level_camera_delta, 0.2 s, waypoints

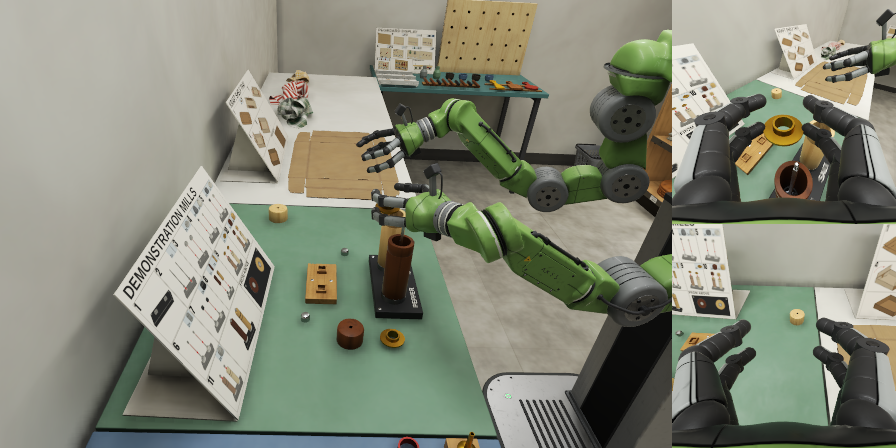R 102 465 1100, -89 44 -9, -11 0 99, 71, tips 18 -44 146, 18 43 146, -18 43 147, -18 -43 147. L 126 425 792, -54 23 81, 83 0 55, 39, tips 18 28 147, 18 -27 147, -18 -30 147, -18 30 147. Base. Camera 1480, 2 52 85, 100 -5 0

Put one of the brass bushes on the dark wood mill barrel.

R500500500500500500501t500500500i500501500m500500500r500500500 L511500515501505500499t500500499i500500500m500513497r500486496
